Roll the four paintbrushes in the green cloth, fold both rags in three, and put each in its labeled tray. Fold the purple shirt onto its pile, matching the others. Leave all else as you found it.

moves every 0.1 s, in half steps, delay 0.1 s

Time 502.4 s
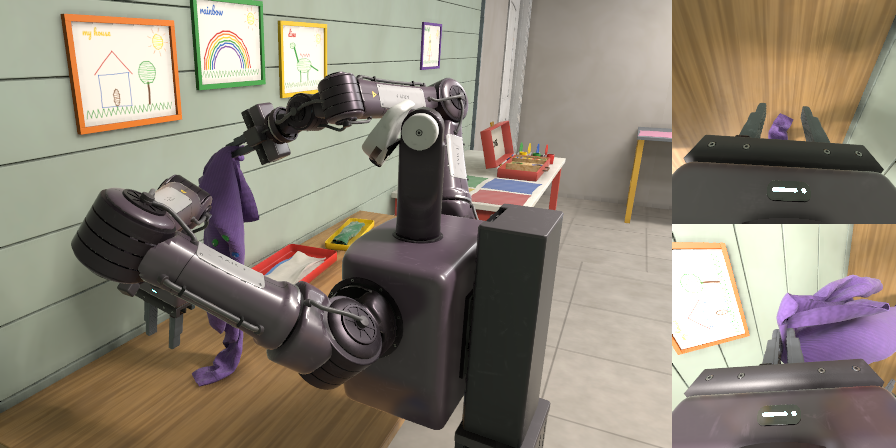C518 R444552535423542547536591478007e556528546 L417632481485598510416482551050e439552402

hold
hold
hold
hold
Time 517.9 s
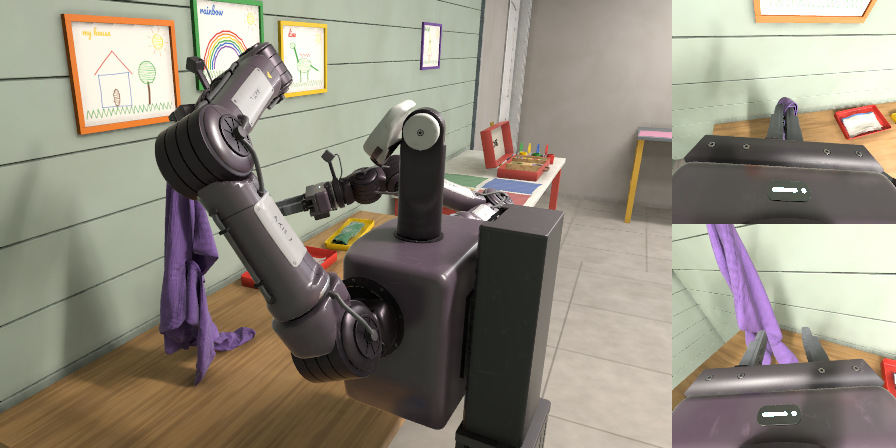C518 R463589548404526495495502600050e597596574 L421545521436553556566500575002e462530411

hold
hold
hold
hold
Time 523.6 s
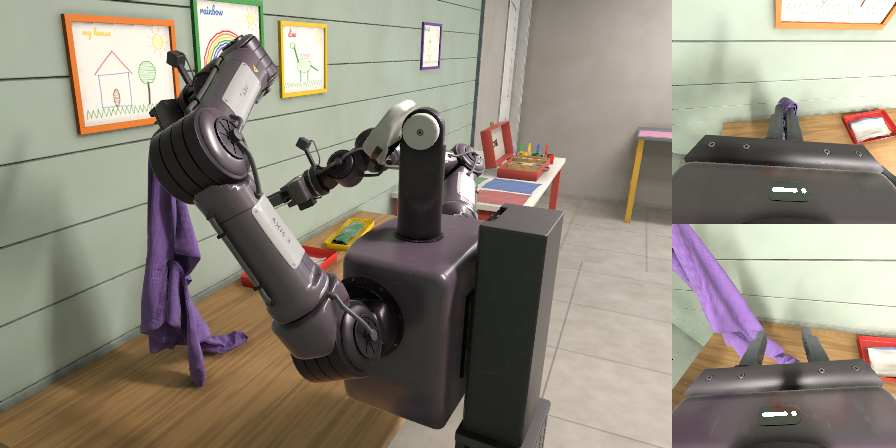C518 R456585548413544520523501597050e575567578 L413544515434553553562500578002e460530408

R478500459502510502500 L483496483
R478504447502510506500 L485494485502496500500e502500494
R478506441504510508500 L483496483502496500500
R478506439504508506500 L483496481500496500500
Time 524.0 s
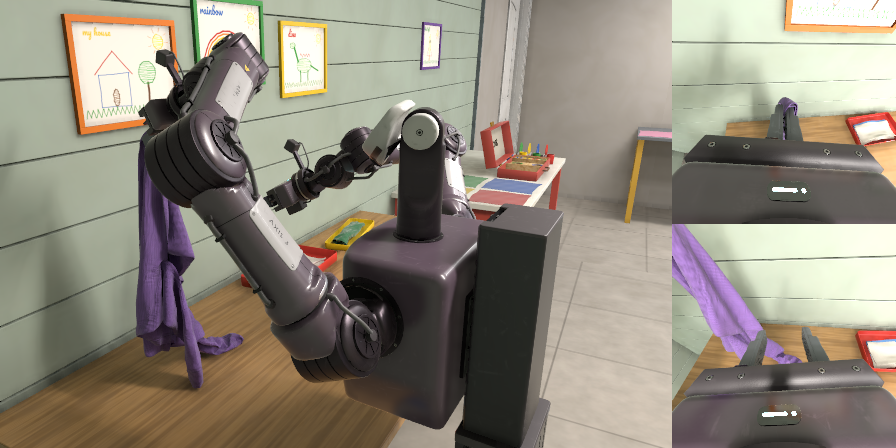C518 R451586541415544529532500595050e561554573 L409543512433553551561500580002e460531407

R478508439502508506500e430432437 L483496483500496500500
R478508441502510506500e437426420 L485496485500496500500
R480504445502508508500e445436412 L487496486
R482504449502506508500e457448418 L490496488500498502500
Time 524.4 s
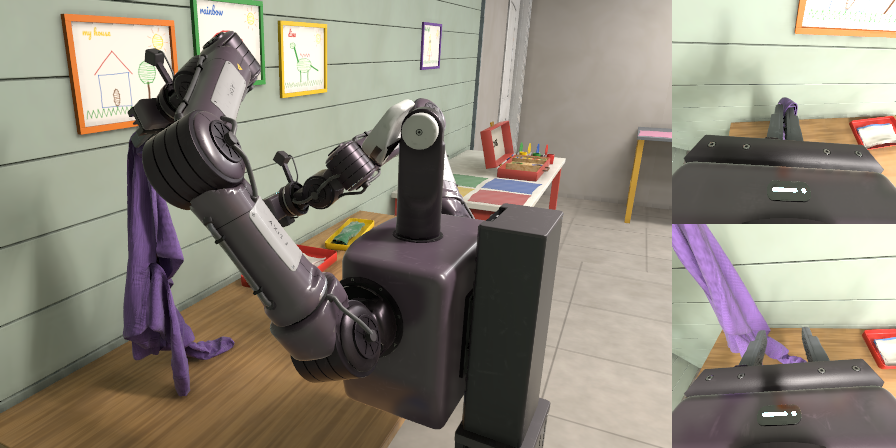C518 R446588528415539535538499592050e546539559 L405543509432554549558500581002e460531405

R482504455504504508500e457464429 L494496492500498502500
R482504459504502508500e456478440 L498496496
R485504461504500508500e466480435 L498498496500498500500
R485504461504502508500e473478427 L498498496
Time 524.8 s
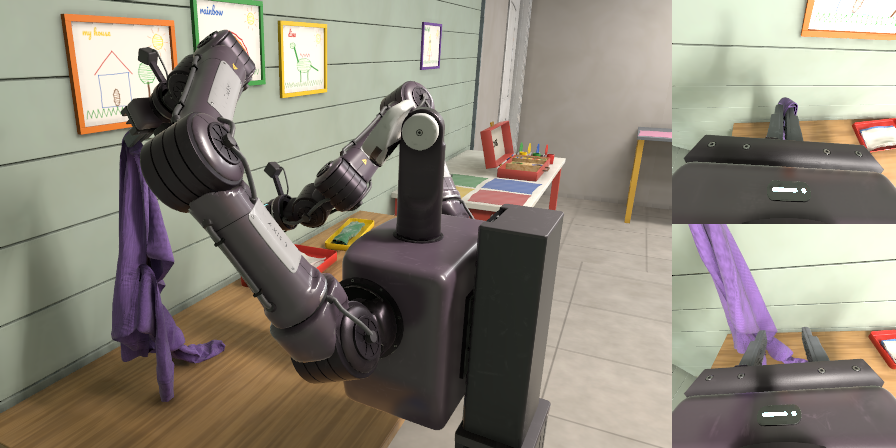C518 R441589517414533539542499591050e537530542 L403542507431553549558500582002e459531405

R484504459502502508500e471486431 L498496496
R484502459502502510500e468492437 L498496496
R485502461504502510500e473492431 L498498496502498500500
R485504463504502508500e481494425 L498498496
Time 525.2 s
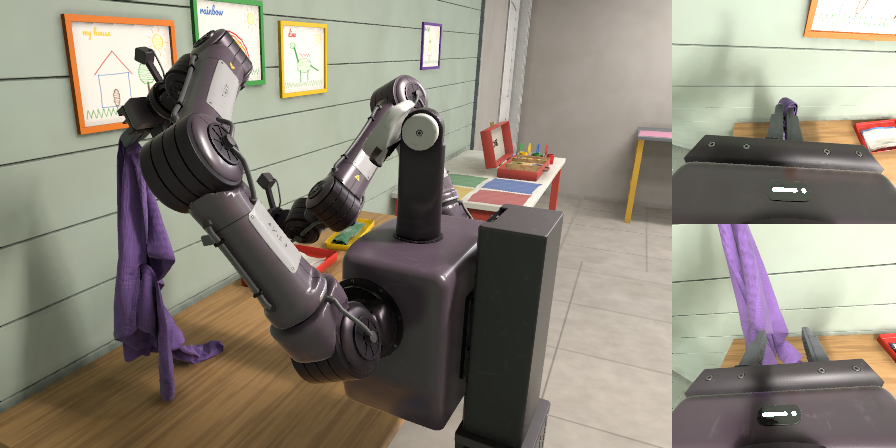C518 R437590508413527541543500590050e531526527 L402542506431554548557500582002e459532405

R487504464504500508500e482498435 L500496496
R493500478
hold
R504500502
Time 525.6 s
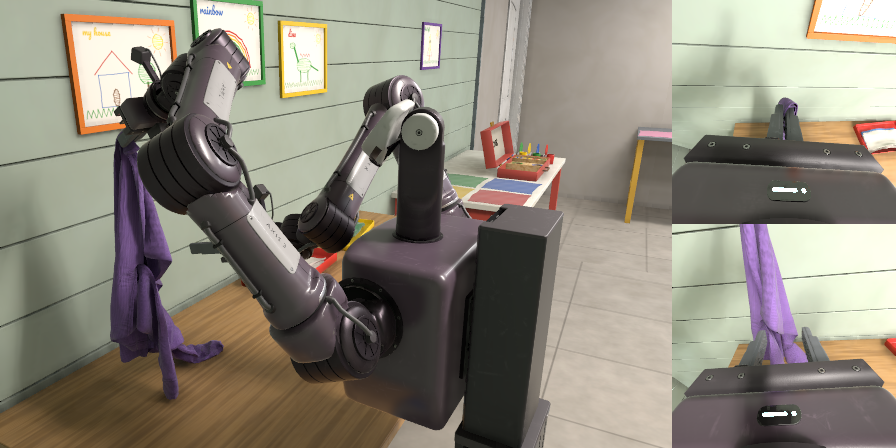C518 R434591501412521543543500590050e527525513 L401542505430553548556499583002e459532404

hold
R504498500
hold
L506498500
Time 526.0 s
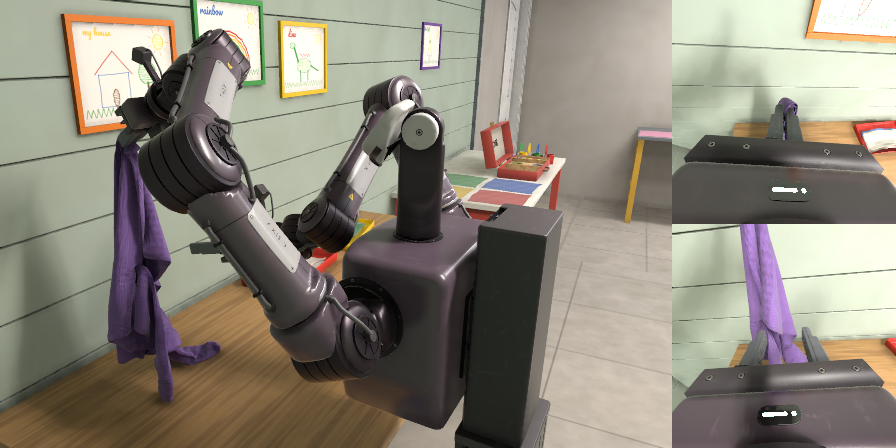C518 R434591502412521542543500590050e527526513 L401542505430553548556499583002e459532404

R506498502
hold
R504498502
hold
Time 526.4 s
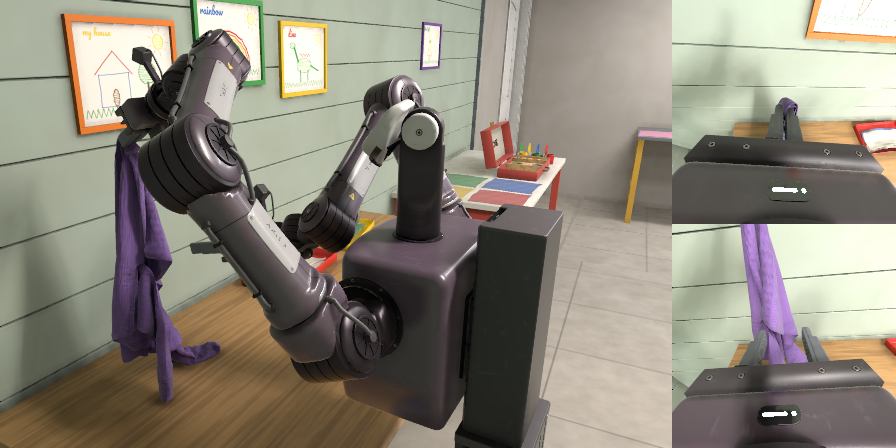C518 R434591502412521542543500590050e528525514 L401542505430553548556499583002e459532404

hold
hold
L504496502
hold
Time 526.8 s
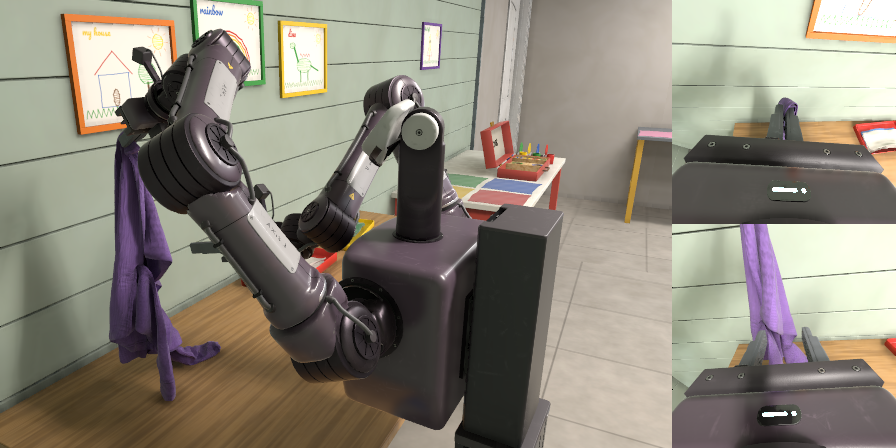C518 R434591502412521542543500590050e528525514 L401542505430553548556499583002e459532404

hold
L504498500
hold
hold
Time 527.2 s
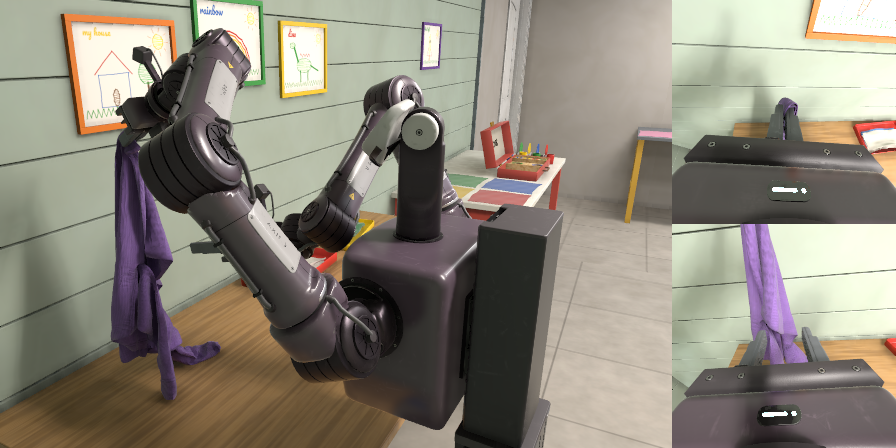C518 R434591502412521542543500590050e528525514 L401542506430553548556499583002e459531404

hold
hold
hold
hold
hold
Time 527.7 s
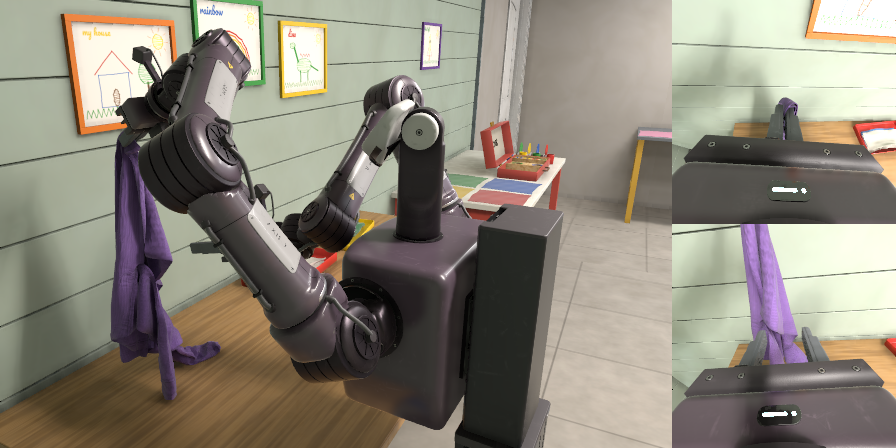C518 R434591502412521542543500590050e528525514 L401542505430553548556499583002e459532404

hold
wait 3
L504500500
Re488490490 Le494488498
Re479480485 Le490478496
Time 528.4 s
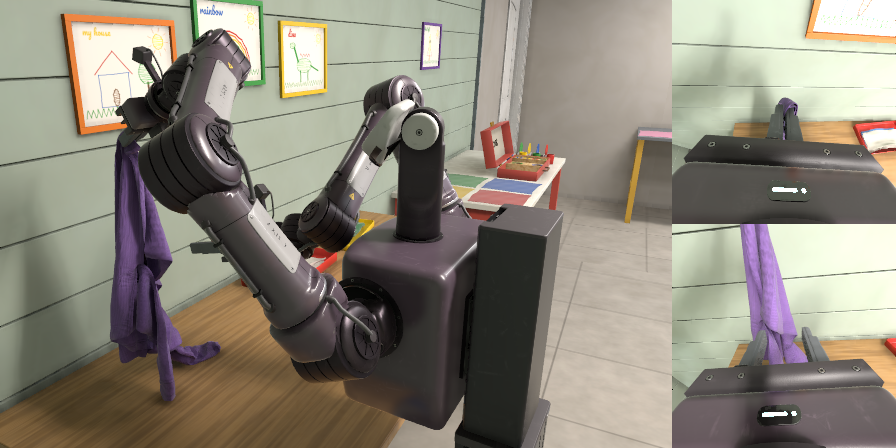C518 R434591502412521542543500590050e528525514 L401542505430553548556499583002e459532404

Re473478483 Le486474495
Re473480483 Le486478495
Re475480483 Le488476496
Re477482483 L504498502e490476498
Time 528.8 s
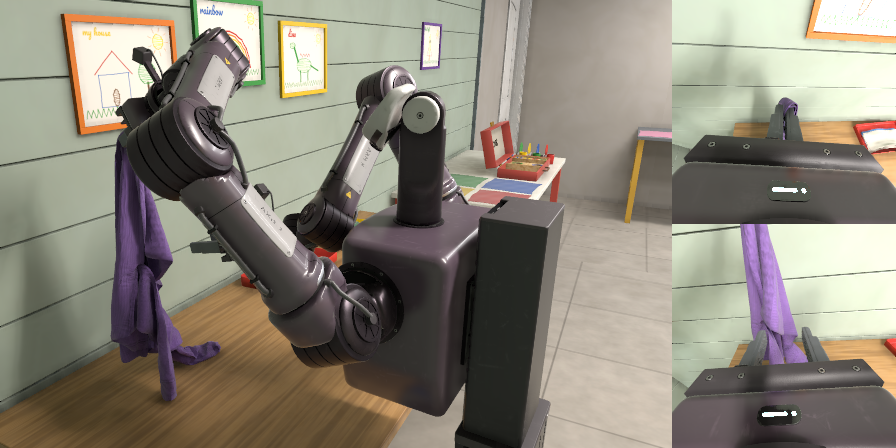C518 R434591502412521543543500590050e523520510 L401542505430553548556499583002e457526402

Re480486487 Le492480500
R504498502 L504496500
Re494496496 L504496500e496494502
hold
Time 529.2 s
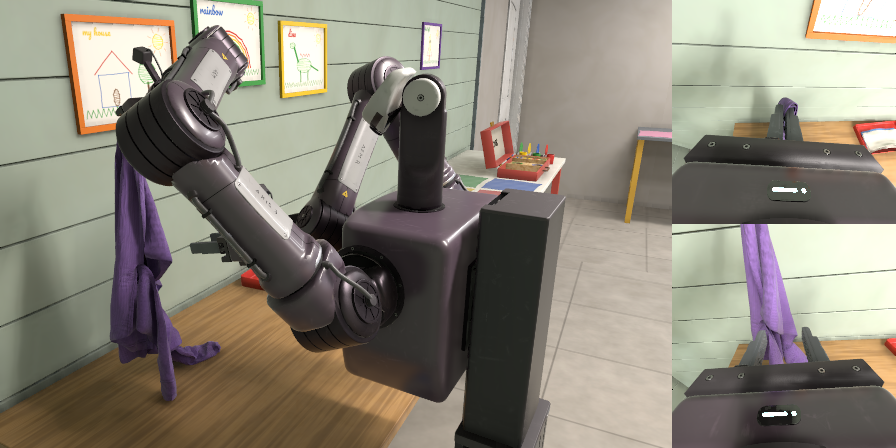C518 R434591502412521542543500590050e520517507 L401542505430553548556499583002e455522401

hold
hold
hold
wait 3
L504498500502496498500
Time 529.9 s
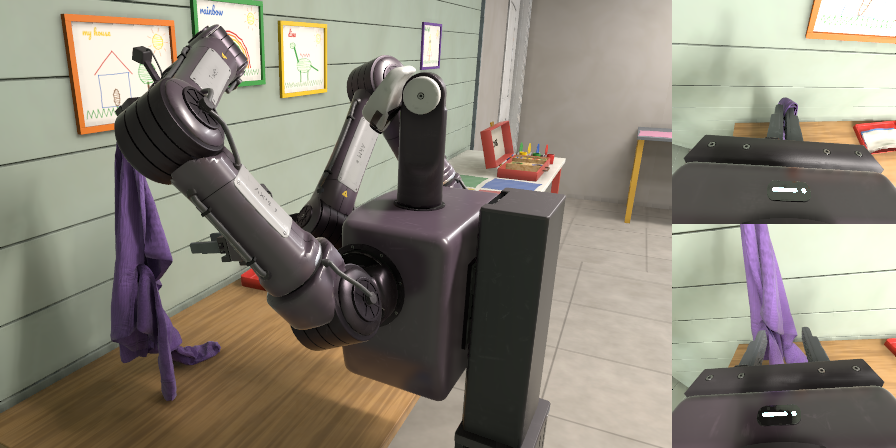C518 R434591502412521542543500590050e520517507 L401542505430553548556499583002e455522401

L504498500504492494500
L504498502508488490500
L504498502509484486500
L504498502509484486500
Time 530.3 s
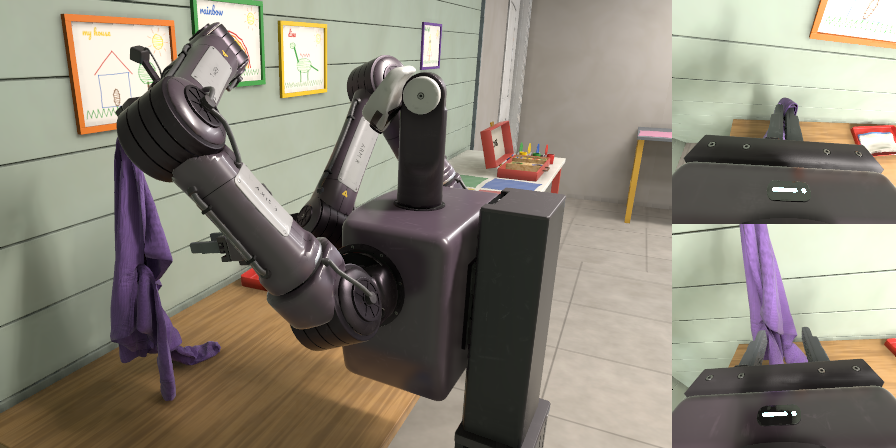C518 R434591502412521542543500590050e520517507 L401542505430555546552494585002e455522403

L504498500509484486500
L504498500509484486500
L504498500507486486500e509492516
L502498500510486488500e516488513
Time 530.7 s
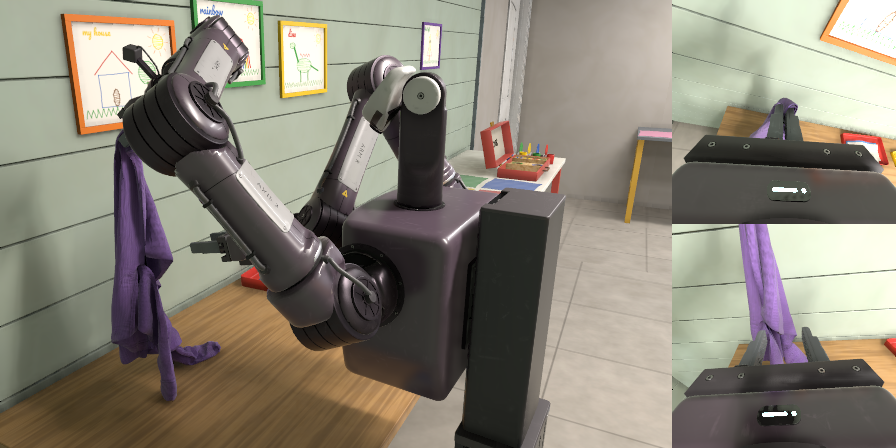C518 R434591502412521542543500590050e520517507 L401542505432560542539482590002e456521406

L504498500510484488500
L504498500509484486500
L504498502509486486500e509492518
L504500502509486486500e517488515
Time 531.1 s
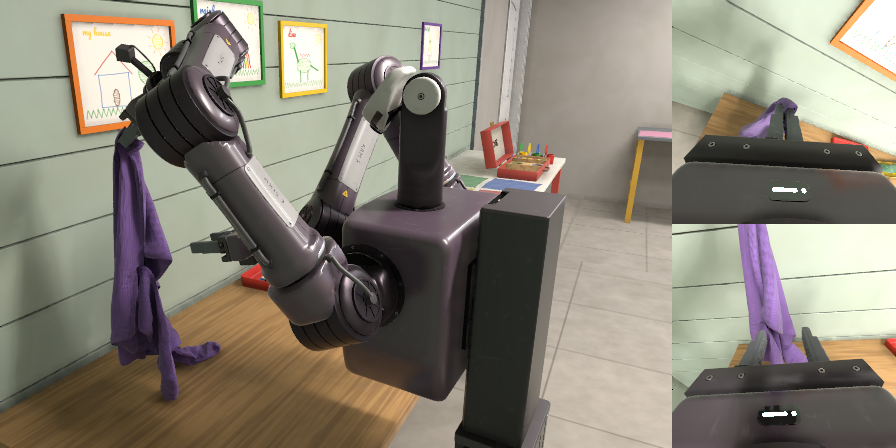C518 R434591502412521542543500590050e520517507 L401542505434564539527472592002e458519409

L504498500509484486500
L506496500510484488500
L504498502510484488500e507494516
L504498502509484486500e515492515
